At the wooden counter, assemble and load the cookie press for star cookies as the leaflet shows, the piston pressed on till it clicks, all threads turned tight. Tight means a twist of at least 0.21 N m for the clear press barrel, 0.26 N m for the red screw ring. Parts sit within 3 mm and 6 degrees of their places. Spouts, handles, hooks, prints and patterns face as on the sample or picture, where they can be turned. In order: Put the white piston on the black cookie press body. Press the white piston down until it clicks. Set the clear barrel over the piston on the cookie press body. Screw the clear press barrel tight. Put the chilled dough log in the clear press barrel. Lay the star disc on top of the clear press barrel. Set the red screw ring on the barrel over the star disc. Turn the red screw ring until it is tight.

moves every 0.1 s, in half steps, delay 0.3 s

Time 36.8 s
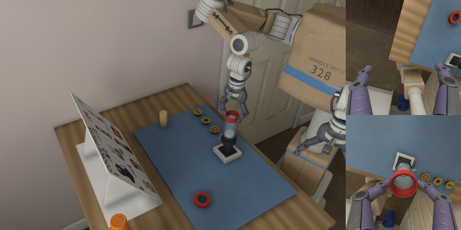C541 R554687460500600500429501571048t500468646i500532647e532595504 L602663379500600500424500565126t500575646i500426647e658580387

Rt500515497i500477494
R503498500500504500500t500527491i500462485
R503498500500518500500t500536486i500451475
R503498500500536500500t500536485i500451474e501498499
R503498500500562500500t500536485i500450474
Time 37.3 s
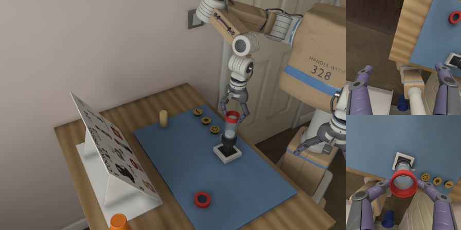C541 R554687460500600500430500571047t500468646i500532646e533595504 L602663379500600500424500565126t500575646i500426647e658580387

R504498502500584500500
R504498502500598500500
R503498500500604500500e499502499
R503498500500608500500
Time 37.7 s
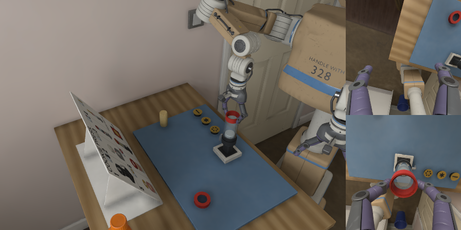C541 R554687460500600500457500590046t500469645i500532646e533595504 L602664379500600500424500565126t500575646i500426647e658580387

R503498500500606500500
R503498500500608500500
R501498501501610501500e499502496
R501498501501608501500
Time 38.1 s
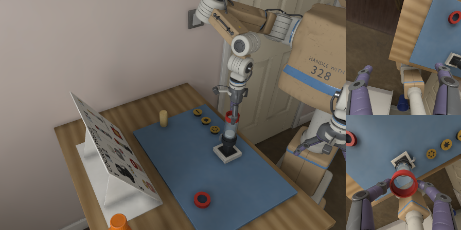C541 R554687460500600500530500596046t500469645i500532646e532596504 L602663379500600500424500565126t500575646i500426647e658580387

R503498500499606501500
R504498502499608501500
R504498502500606500500e500502497
R501498501500608500500
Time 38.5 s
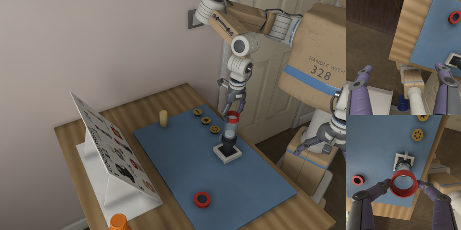C541 R554687460500600500588500547046t500469645i500532646e532597504 L602663379500600500424500565126t500575646i500426647e658580387

R503498500500608500500
R504498502501608501500e503494494
R504498502501606501500e506482495
R504498502500610500500
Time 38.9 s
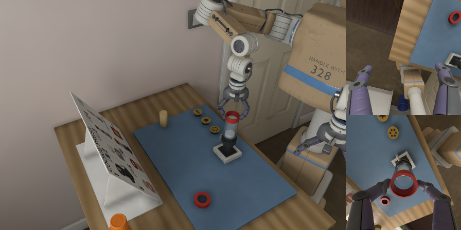C541 R554687460500600500596500472046t500469645i500532646e531598505 L602663379500600500424500565126t500575646i500426647e658580387

R504498502500608500500
R504498502500606500500e500502497
R504498502501604501500
R504498502501600501500
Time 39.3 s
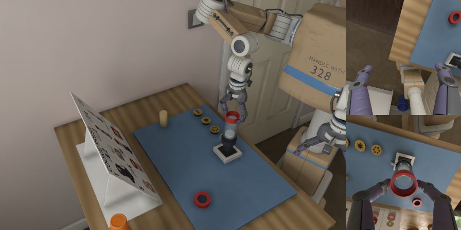C541 R554688460500600500548500412046t500469645i500532646e532597504 L602663379500600500424500565126t500575646i500426647e658580387

R503498500500592500500
R504498502500572500500
R504498502500550500500
R504498502500526500500
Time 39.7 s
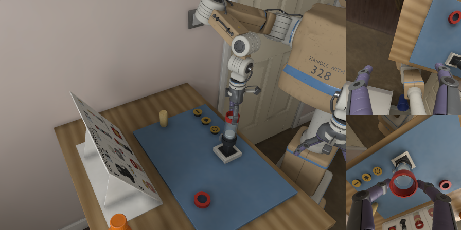C541 R554688461500600500478500402046t500469645i500532646e532597504 L602664379500600500424500565126t500575646i500426647e658580387

R503498500
hold
hold
Rt500527490i500460483
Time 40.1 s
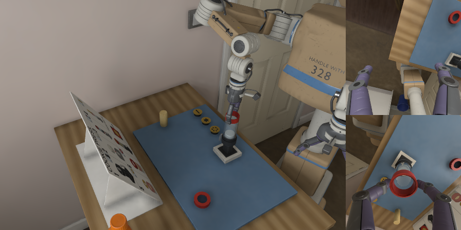C541 R554688461500600500449500414046t500469645i500532646e531598504 L602663379500600500424500565126t500575646i500426647e658580387

Rt500510498i500485497
R504498502500498500500t500499500i500501500
R504498502500494500500t500497500i500503500
R503498500500480500500t500495500i500504500e503494494
R503498500501462501500t500493500i500506500
R504498499499438501500
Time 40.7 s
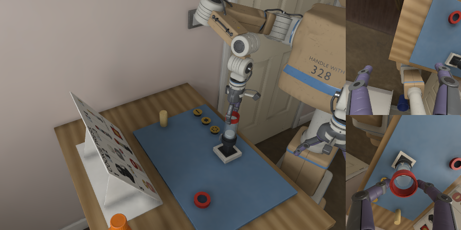C541 R554688461500600500451500413051t500467646i500534646e531598505 L602663379500600500424500565126t500575646i500426647e658580387

R504498502500416500500
R504496502500400500500
R504494502500394500500e504492496
R504496499500392500500
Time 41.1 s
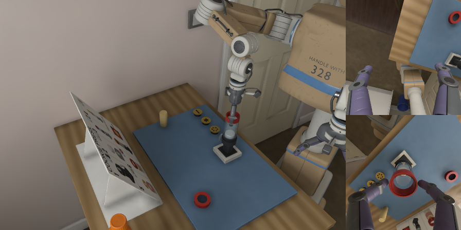C541 R554688461500600500490500400063t500460646i500539646e532597504 L602664379500600500424500565126t500575646i500426647e658580387

R503496500500390500500
R504496499500390500500
R503496500500394500500e503494497
R504496502500392500500
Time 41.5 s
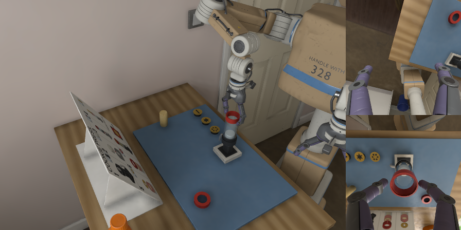C541 R554688461500600500563500422063t500460646i500540646e532596504 L602663379500600500424500565126t500575646i500426647e658580387

R504496502499392501500
R504496502499392501500
R504498502500390500500e503494494
R503496500501392501500
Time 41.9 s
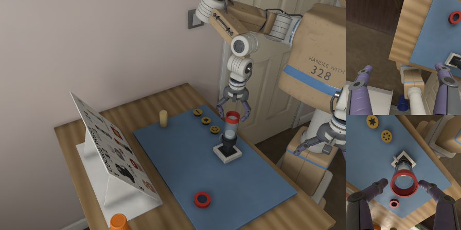C541 R554687460500600500599500488063t500460646i500540646e532595504 L602663379500600500424500565126t500575646i500426647e658580387

R504496499500390500500
R504496499500392500500
R504496502500392500500
R504496502499392501500e504494496
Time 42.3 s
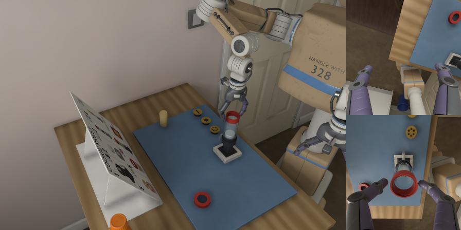C541 R554687460500600500579500561063t500460646i500540646e533594504 L602663379500600500424500565126t500575646i500426647e658580387

R504498502499390501500
R503498500500392500500
R503498500500392500500
R503496500500398500500e504494496
